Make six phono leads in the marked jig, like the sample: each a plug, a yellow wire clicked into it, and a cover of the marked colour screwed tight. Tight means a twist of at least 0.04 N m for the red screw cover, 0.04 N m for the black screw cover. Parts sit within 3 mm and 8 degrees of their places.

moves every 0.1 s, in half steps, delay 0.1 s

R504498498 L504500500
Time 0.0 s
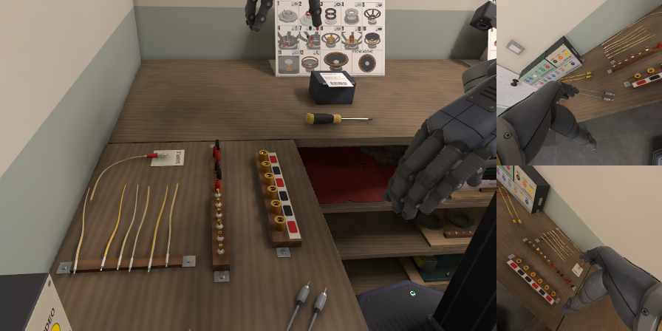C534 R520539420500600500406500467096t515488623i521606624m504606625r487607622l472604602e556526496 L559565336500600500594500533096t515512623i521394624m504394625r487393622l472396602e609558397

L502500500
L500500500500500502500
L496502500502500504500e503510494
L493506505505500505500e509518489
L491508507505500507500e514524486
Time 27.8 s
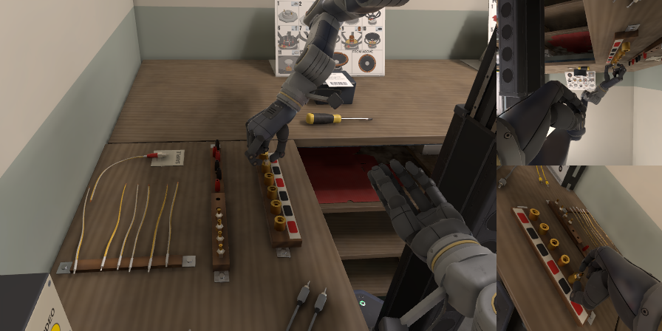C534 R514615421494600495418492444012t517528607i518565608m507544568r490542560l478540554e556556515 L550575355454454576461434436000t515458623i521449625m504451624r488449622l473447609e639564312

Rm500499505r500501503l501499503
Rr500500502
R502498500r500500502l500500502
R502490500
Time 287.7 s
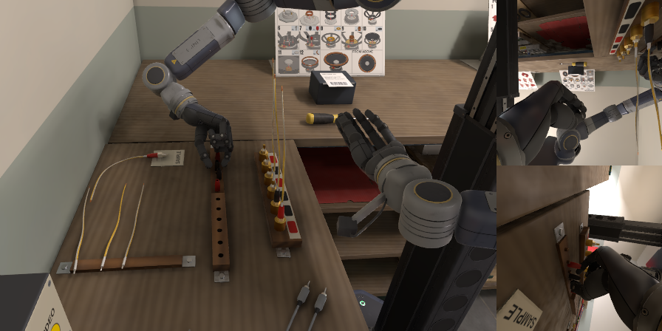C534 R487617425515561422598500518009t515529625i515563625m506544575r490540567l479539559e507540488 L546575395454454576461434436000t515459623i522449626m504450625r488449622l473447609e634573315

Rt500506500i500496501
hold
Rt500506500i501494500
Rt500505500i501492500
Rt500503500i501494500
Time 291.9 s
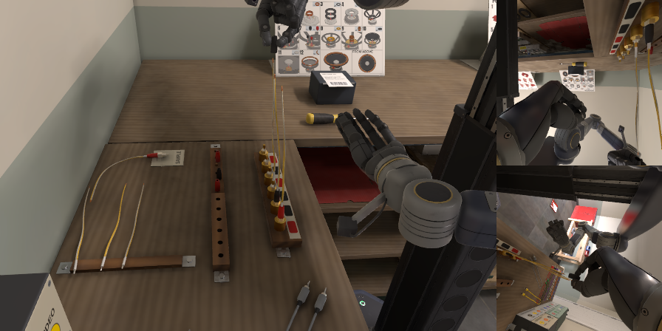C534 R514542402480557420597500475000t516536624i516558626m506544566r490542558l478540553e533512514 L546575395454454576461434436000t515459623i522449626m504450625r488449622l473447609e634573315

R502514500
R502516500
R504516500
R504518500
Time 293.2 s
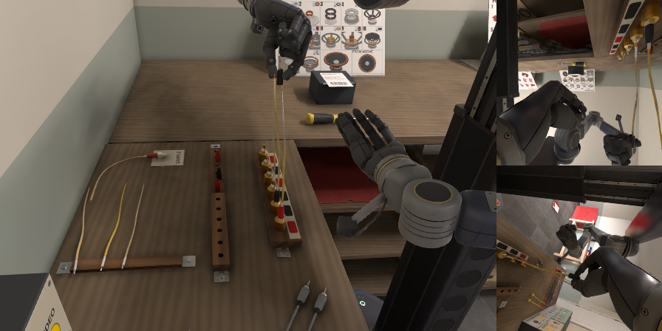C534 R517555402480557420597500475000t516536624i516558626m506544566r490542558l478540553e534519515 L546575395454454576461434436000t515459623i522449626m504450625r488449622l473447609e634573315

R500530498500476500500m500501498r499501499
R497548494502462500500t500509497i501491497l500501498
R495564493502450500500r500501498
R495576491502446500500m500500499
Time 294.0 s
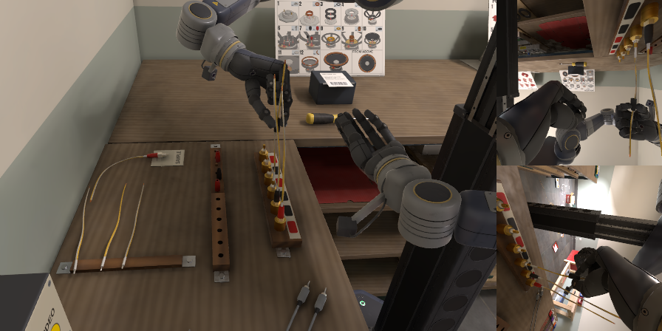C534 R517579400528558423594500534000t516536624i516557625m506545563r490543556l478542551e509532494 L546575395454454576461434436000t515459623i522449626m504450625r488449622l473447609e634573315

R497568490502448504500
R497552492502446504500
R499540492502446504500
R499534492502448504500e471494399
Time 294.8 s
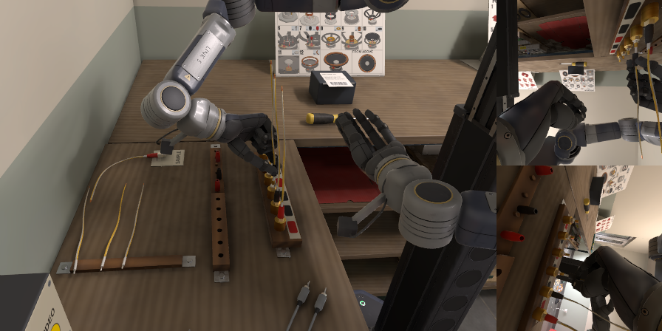C534 R517601398573560469539500592000t516536624i516557625m506545563r490543556l478542551e494535451 L546575395454454576461434436000t515459623i522449626m504450625r488449622l473447609e634573315

R502518500500490502500
R502516504
R502514504
R502510502
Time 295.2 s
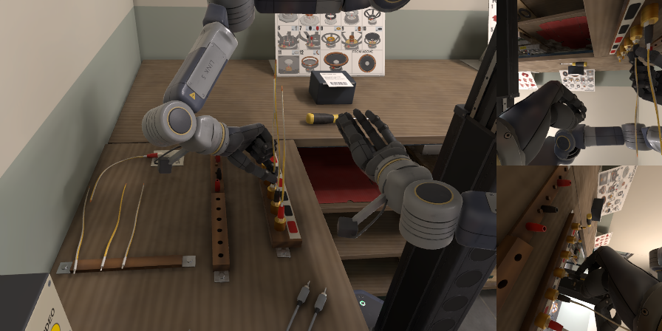C534 R517605398576561480526500597000t516536624i516557625m506545563r490543556l478542551e495535443 L546575395454454576461434436000t515459623i522449626m504450625r488449622l473447609e634573315

R502506500500508500500
R505504505500542500500
R507502511500580500500
R508502515500598500500
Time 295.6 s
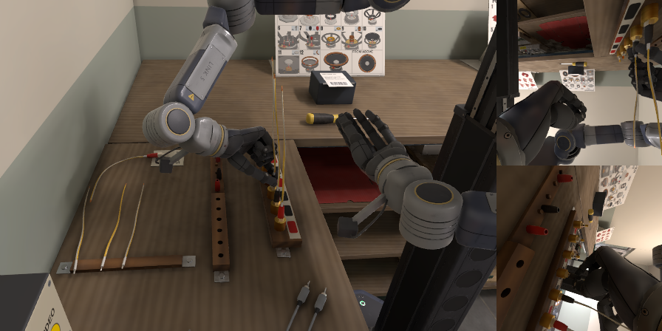C534 R517607397573561470538500592000t515537624i516558625m506545563r490543556l478542551e495536448 L546575395454453576461434436000t515459623i522449626m504450625r488449622l473447609e634573315

R512502513500600500500
R513502508500600500500
R515500506500602500500
R517500504500602500500
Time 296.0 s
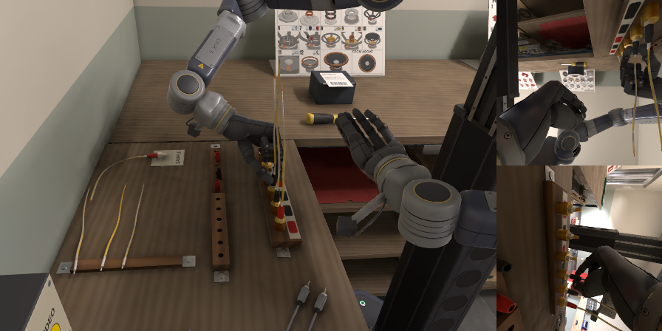C534 R517607398533562429590500543000t513536624i516557625m506545563r490543556l478542551e503539482 L546575395454454576461434436000t515459623i522449626m504450625r488449622l473447609e634573315

R516500500500600500500
R514500498500594500500
R512500497498588500500e578494561
R511500493498582498500
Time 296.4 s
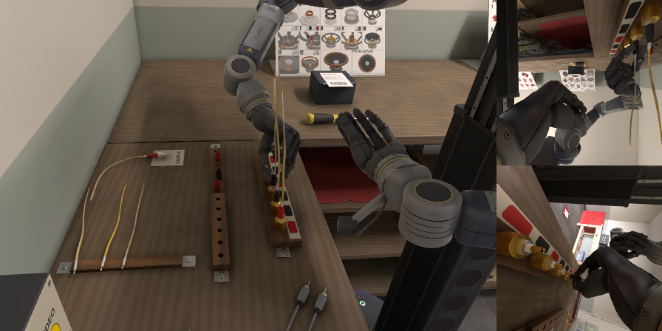C534 R518607398476562425596501471000t513536624i516557625m506545563r490543556l478542551e524540507 L546575395454454576461434436000t515459623i522449626m504450625r488449622l473447609e634573315

R509500493500576498500
R507500493500570500500
R506500497500548500500
hold
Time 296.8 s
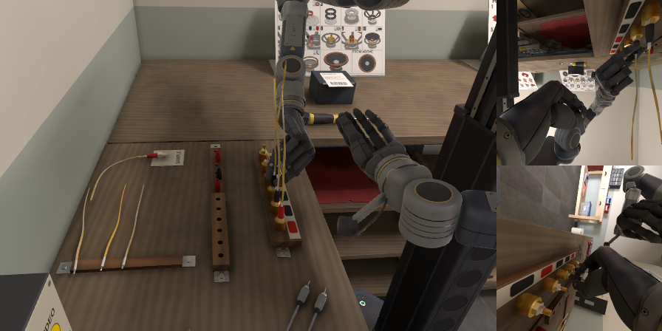C534 R518607397439561449564500423000t513536624i516557625m506545563r490543556l478542551e530539511 L546575395454454576461434436000t515459623i522449626m504450625r488449622l473447609e634573315

hold
R500500502500502500500
Rt504509498
hold
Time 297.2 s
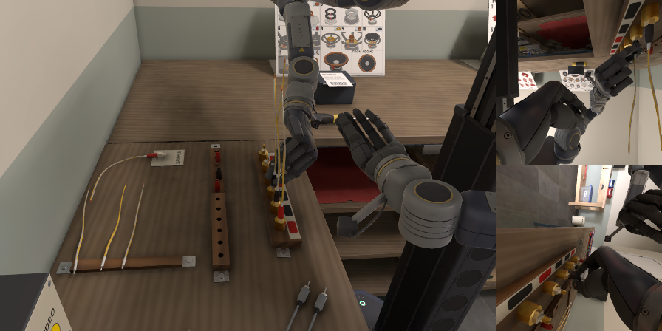C534 R518607398435561455557500418000t514536624i516557625m506545563r490543556l478542551e529540511 L546575395454454576461434436000t515459623i522449626m504450625r488449622l473447609e634573315

hold
R502500500t503506498i501494498
R500498500500496500500t500502499i500498499
R498500502500470500500t500499500i500501500
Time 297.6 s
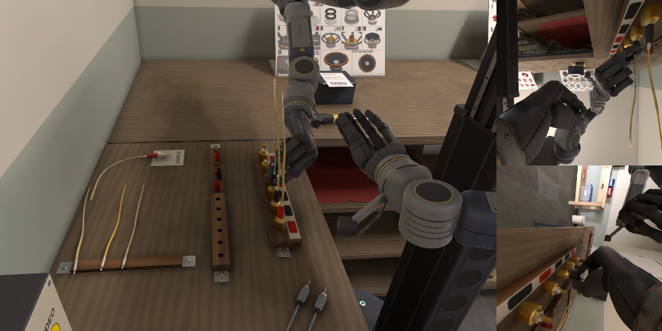C534 R518607398435561455557500418000t514536624i516557625m506545563r490543556l478542551e529540510 L546575395454454576461434436000t515459623i522449626m504450625r488449622l473447609e634573315

R497502506500444500500t500498500i500503500e513490510
R493500511500428500500t500497500i499504500
R491498507500418500500t500496500i499504500
R491500505502412500500m500500502r500499501l500499501
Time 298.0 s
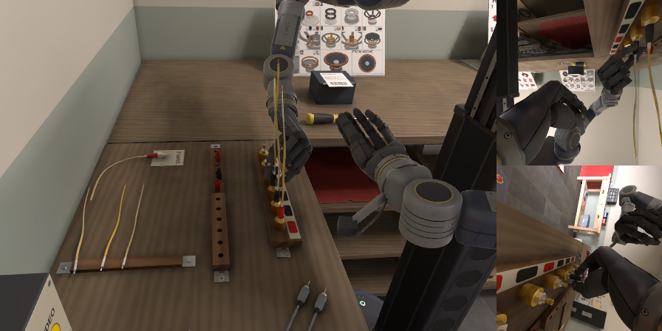C534 R518607398455561435583500444004t514533624i516560625m506545563r490543556l478542551e530538511 L546575395454454576461434436000t515459623i522449626m504450625r488449622l473447609e634573315

R488500501502406500500t501498500m500498503r500498504l501498504
R488498498500402500500m500499503l500499503
R489498495500400498500t501500500m500498505r500499507l501499505
R491500493502400500500m500500507
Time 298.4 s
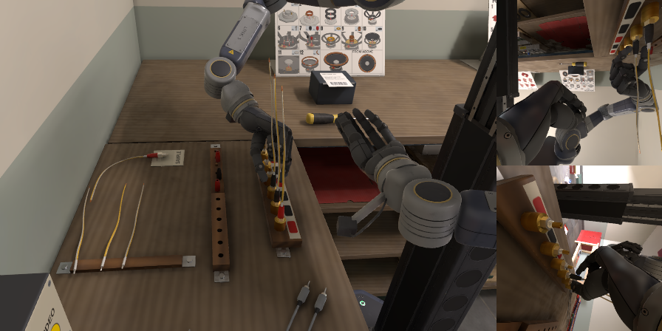C534 R517607399508561421599501510008t514530624i515563625m506544566r490541559l478540554e512538496 L546575395454454576461434436000t515459623i522449626m504450625r488449622l473447609e634573315

R493500491502400502500r500500504l501499504e426490342
R495500489500400500500m500501504r500500502l500500502e445484332
R496500486500400500500r500500502l500500502e466486329
R498500486500408502500
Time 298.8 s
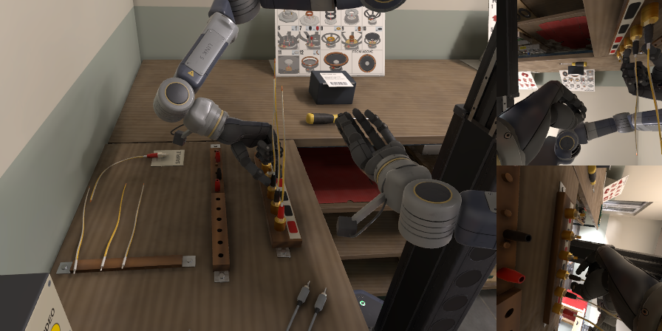C534 R517607398560561448565500576008t515530624i515563625m507543573r490541565l479539558e496536463 L546575395454454576461434436000t515459623i522449626m504450625r488449622l473447609e634573315

R501500492502442502500m500500501
hold
R502502504500496502500
hold
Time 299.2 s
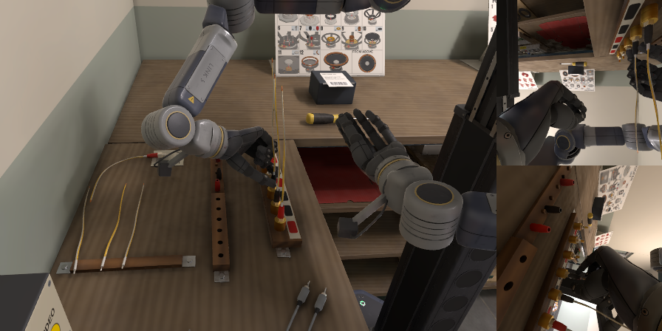C534 R517607397576561479527500596008t515530624i515563625m507543574r490541566l479539560e495535442 L546575395454453576461434436000t515459623i522449626m504450625r488449622l473447609e634573315

Rt500505500i500496500
Ri500495500
R502500500t500505500i500495500
R500502502t500505500i501495500
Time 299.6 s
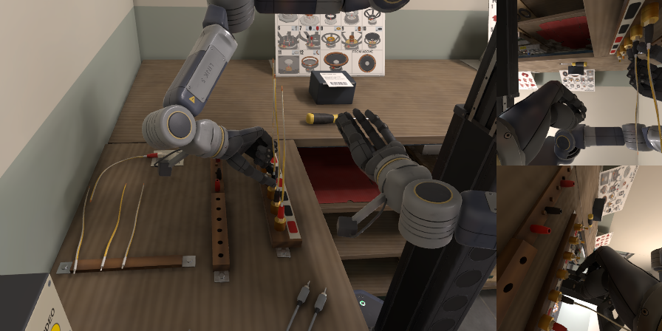C534 R517607398576562479526500597003t515534625i516560626m507543574r490541566l479539560e495535442 L546575395454454576461434436000t515459623i522449626m504450625r488449622l473447609e634573315

R500502504500506500500t500501500i500498500
R505502507498542500500t501505498i501494498m500500499r500500499l500500499
R508504513498580500500t502509496i502491496m500500497r500500497l500500497
R510502515500596500500t502509497l501500497
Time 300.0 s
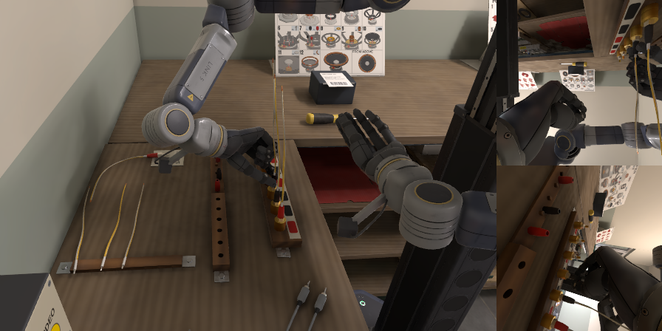C534 R517607398573562470539500592001t514535625i516558626m507543574r490541566l479539559e494535448 L546575395454453576461434436000t515459623i522449626m504450625r488449622l473447609e634573315

R512500513500600500500i501491497m500500497r500500497e540502658
R513500510500600500500t503509498m500500497r500500497l501501498e560502656
R515500506500600500500m500500497l500500498e579504649
R514502502500600500500m500500497r500500497l500500498e594504635
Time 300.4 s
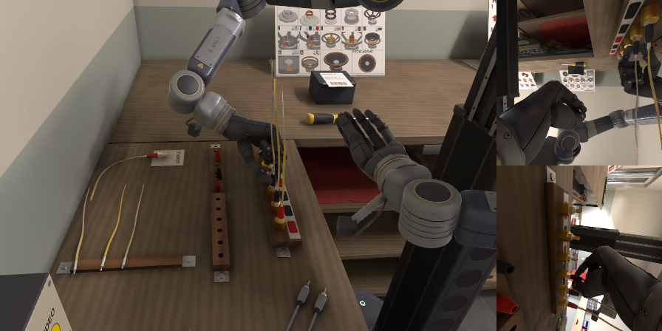C534 R517608399533562429591501542000t514535624i516557625m507544570r490541562l479540556e502536482 L546575395454454576461434436000t515459623i522449626m504450625r488449622l473447609e634573315

R516502502498600498500m500500497l500500498e603506616
R516500500498598498500m500500497r500500497l500501498e603506594
R514502496500596500500e591510569
R511502495500588500500m500500497r499501498l500501498e566512542
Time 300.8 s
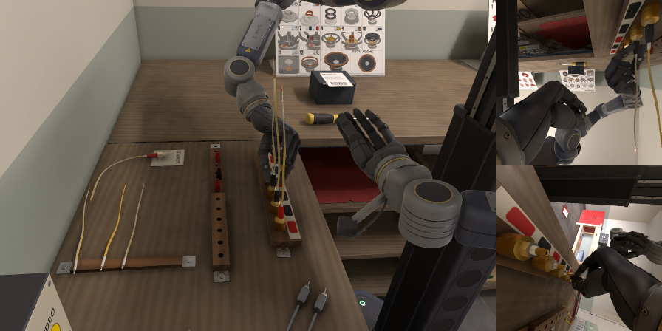C534 R518608398476561425595500469000t514536624i516557625m507544566r491540559l479540553e523537507 L546575395454454576461434436000t515459623i522449626m504450625r488449622l473447609e634573315

R509500493500580500500
R507500493500566500500
R504500498500536500500m500501499r500501499l500501499
hold
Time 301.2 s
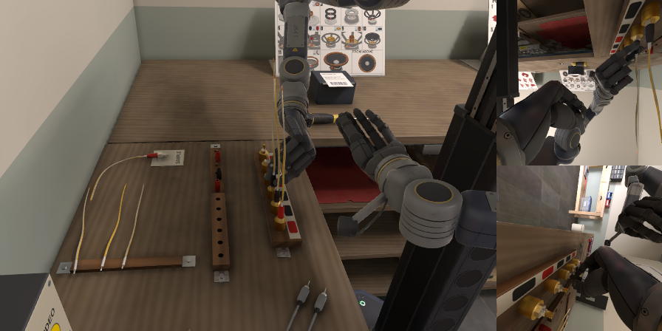C534 R518608398438561452561500421000t514536624i516557625m507544564r490541557l478541552e531540512 L546575395454454576461434436000t515459623i522449626m504450625r488449622l473447609e634573315

hold
R502500502500500500500
Rt502507498i501493498r500501499
Rt501502499i501498499r500501500
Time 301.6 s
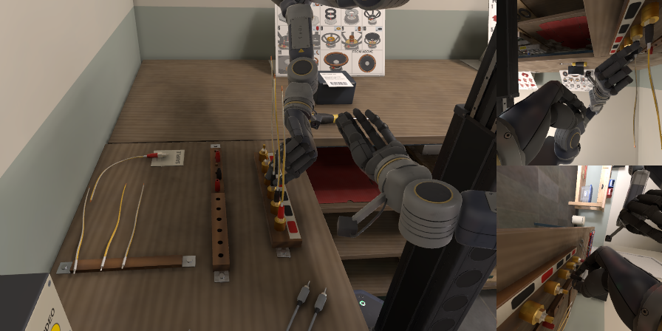C534 R519608398435561455557500418000t514536624i516558625m507545563r490542556l478542551e531541512 L546575395454454576461434436000t515459623i522449626m504450625r488449622l473447609e634573315

R500498500500494500500t500499500i500501500r500499500
R498498502500470500500t500498500i500502500r500499500
R495498505500442502500t500497500i499503500
R493498507500426500500t500496500i499504500e472478489
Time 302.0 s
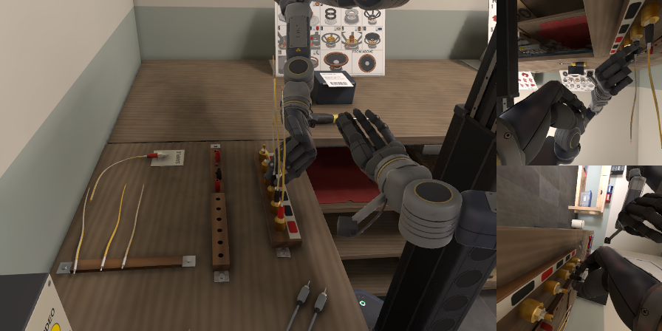C534 R519607398440561448565500424003t514534624i516559626m507545563r490542556l478542551e531539512 L546575395454454576461434436000t515459623i522449626m504450625r488449622l473447609e634573315

R491498507500416500500e445488467
R490498503500410500500m500499503r500499502l500499502
R490500501502406500500m500498504r500499506l500499503
R490500497502402500500t501500500m499499507r500499505l501498506
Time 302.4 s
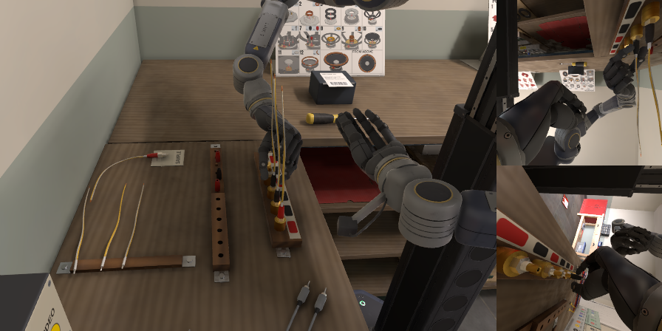C534 R518607399480561423597500476008t514531624i515563626m507545564r490541557l478542551e521537506 L546575395454454576461434436000t515459623i522449626m504450625r488449622l473447609e634573315

R489500495500400500500l500499504
R491500493500400500500m500500503r500500502l500500503
R493500491502400500500m500500502r500500502l500500502
R495500489502400502500m500500502r500500502e449484331
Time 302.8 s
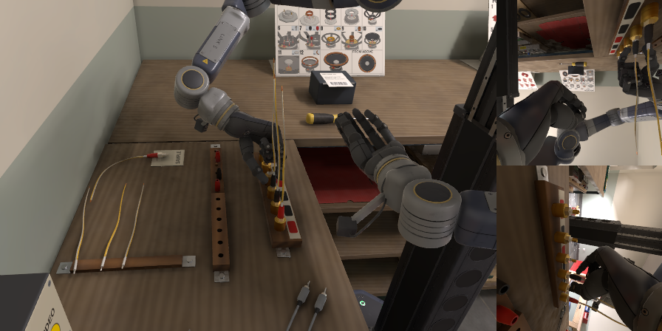C534 R517607399538561430588501548008t515531624i515564626m506543570r490540562l478540557e501536479 L546575395454454576461434436000t515459623i522449626m504450625r488449622l473447609e634573315

R498502486500400502500m500500502r500500502e471484332
R499500488500410500500m500500502r500500502l501500501e492490354
R501500494502446500500m500500502r500500502e501496415
R504502500502482502500m500501502
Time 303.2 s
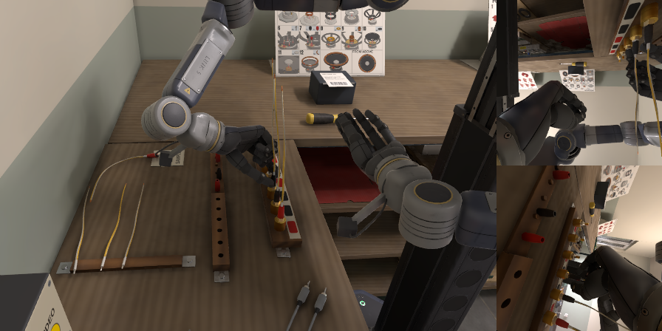C534 R516607398574561473534501594008t515531624i515564626m506543572r490540565l478540558e494534445 L546575395454454576461434436000t515459623i522449626m504450625r488449622l473447609e634573315

Rl500499501
hold
hold
R502500500
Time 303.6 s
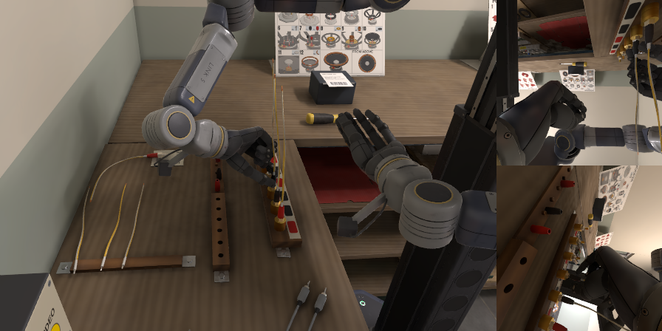C534 R517607398576562479526500596008t515531624i515564626m507544574r490540566l479539560e495534441 L546575395454454576461434436000t515459623i522449626m504450625r488449622l473447609e634573315

hold
R502500502
hold
hold
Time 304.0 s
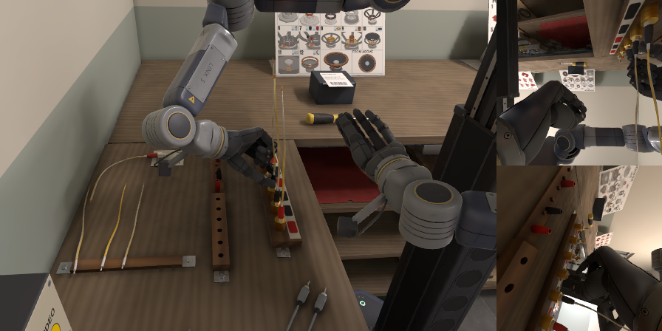C534 R517607398576562479526500596008t515531624i515564626m507544574r490540566l479539560e495534441 L546575395454454576461434436000t515459623i522449626m504450625r488449622l473447609e634573315

R502500502
Rt500501500i500498500
Rt500505500i501494500
Ri501494500
Rt500505500i501494500
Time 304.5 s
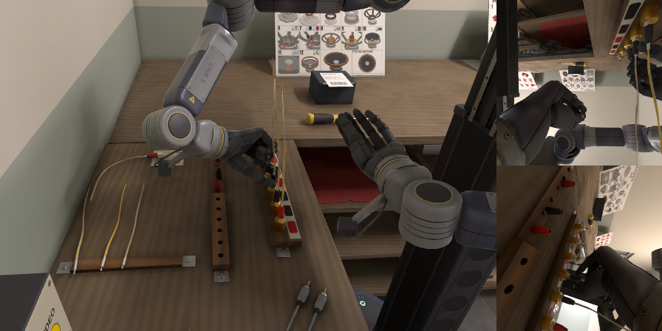C534 R517607398576562479526500596004t515533624i516560626m507544574r490540566l479539560e495534442 L546575395454454576461434436000t515459623i522449626m504450625r488449622l473447609e634573315

Rt500502500i500495500
Rt501504499i501495498m500500499
Rt501508497i502491496m500500497r500500497l501500498
Rt501509497
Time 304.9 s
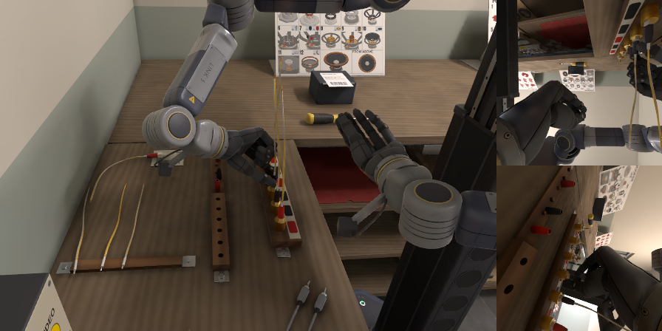C534 R517607398576562479526500596001t515534625i516557626m507544574r490540566l479539560e495534442 L546575395454454576461434436000t515459623i522449626m504450625r488449622l473447609e634573315

Rt501510497i501491497m500500497r500500497l501500497
R503502506500526500500m500500497r500500497l501500497
R505502511500566500500m500500497r500500497
R510502515498590500500m500500497r500500497l500500498
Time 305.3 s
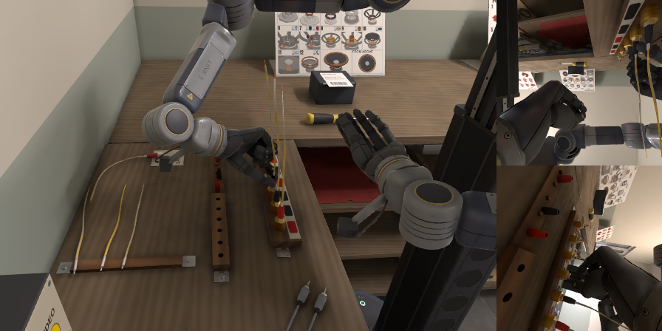C534 R517608398572562468540500591000t515535624i516557625m507544570r490540562l480539556e494534445 L546575395454453576461434436000t515459623i522449626m504450625r488449622l473447609e634573315

R512502515498598500500m500500497r500500497l500500498
R513500510500600500500e550500657
R515500506500600500500m500500497r500501498l500501498e567498647
R515500504500600500500
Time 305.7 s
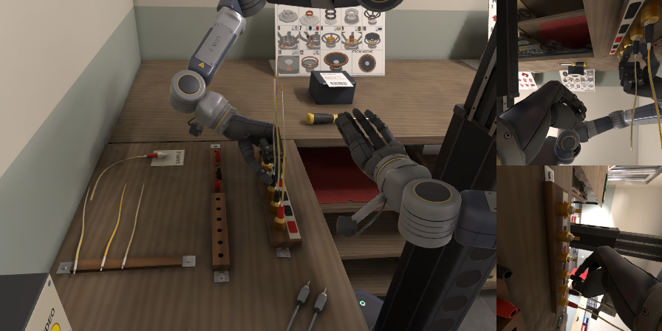C534 R517608399531562428592500540000t514535624i516557625m507544566r491540559l479539553e500535478 L546575395454454576461434436000t515459623i522449626m504450625r488449622l473447609e634573315

R514500502500600500500m500500497r499501498
R516502500500598500500
R514502498498596500500t503509497m500501498r499501499l500501499
R514502496498590500500
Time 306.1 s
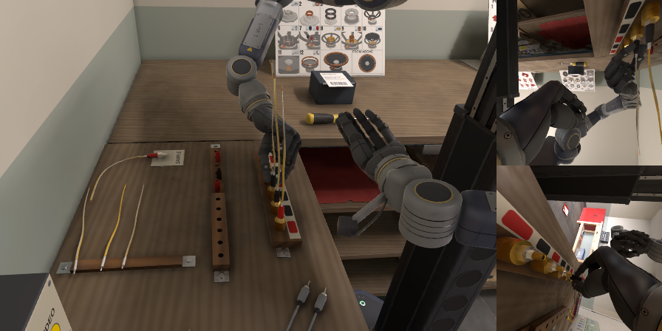C534 R518608398474562426594500467000t514535624i516557625m507544563r490541557l479540552e520536505 L546575395454454576461434436000t515459623i522449626m504450625r488449622l473447609e634573315

R511500493500582500500
R509500493500574500500r500502499l500501499
R506500497500546500500
R502500500502518500500
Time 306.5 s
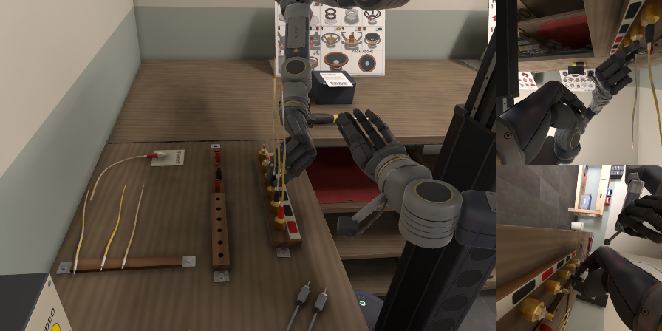C534 R519608398437561452560499420001t515535624i516557625m507545562r490542556l478541551e532540512 L546575395454454576461434436000t515459623i522449626m504450625r488449622l473447609e634573315

hold
R500502502
hold
Rt501506498i501494498
